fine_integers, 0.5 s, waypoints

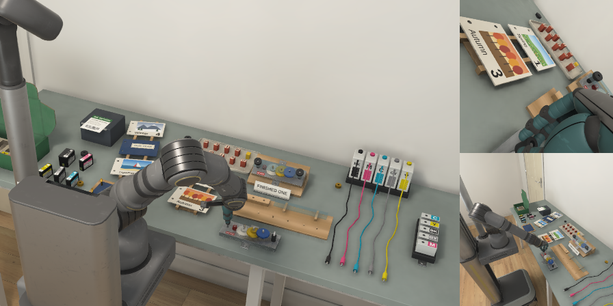R 352 -186 49, 1 0 -100, 96 26 1, 5, tips 13 30 104, 21 46 106, 6 50 105. Base. Camera -894 -551 1166, 79 24 -56, 33 -94 7
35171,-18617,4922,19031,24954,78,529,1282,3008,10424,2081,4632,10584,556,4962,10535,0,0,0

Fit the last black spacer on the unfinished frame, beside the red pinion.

35127,-18624,3475,19039,24944,60,0,1482,3608,10324,1981,4232,10484,455,4562,10435,-14,13,0
